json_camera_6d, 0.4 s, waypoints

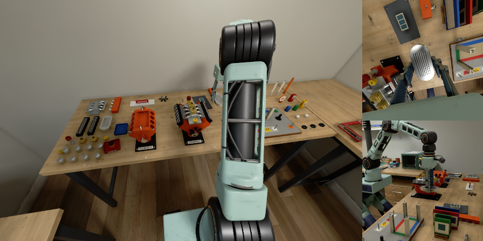R 210 -125 760, 0 70 71, 99 -11 11, 55. Base. Camera 1393, 0 -70 -71
{"arm": {"position": [0.210, -0.125, 0.760], "rotation": [-0.153, -0.705, 0.693, 0.988, -0.109, 0.108], "gripper": 0.055}, "base": [0.000, 0.000, 0.000]}

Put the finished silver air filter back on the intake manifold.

{"arm": {"position": [0.098, -0.120, 0.654], "rotation": [-0.154, -0.699, 0.699, 0.988, -0.106, 0.111], "gripper": 0.051}, "base": [0.000, 0.000, 0.000]}
